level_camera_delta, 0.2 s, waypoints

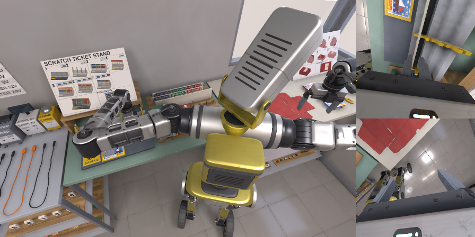R 592 575 550, 0 100 0, 98 0 -20, 110. L -280 736 614, 0 100 1, -34 -1 94, 18. Base. Camera 852, -2 75 66, 100 3 0

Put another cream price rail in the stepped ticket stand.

R500500500 L550493518500501500500 B500500500
